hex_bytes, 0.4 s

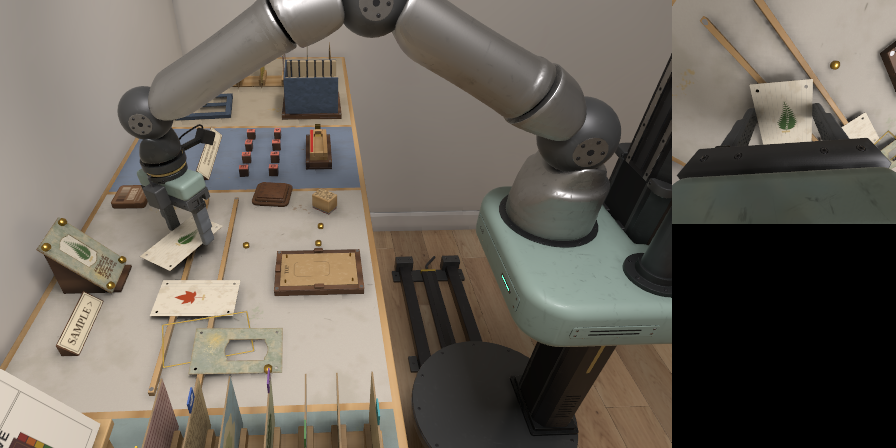R -254 533 645, 10 100 1, 84 -8 -54, 76. Base. Camera 574, 1 63 78, 100 -1 0

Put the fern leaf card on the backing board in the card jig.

88DA567D687E84E20F517800800800
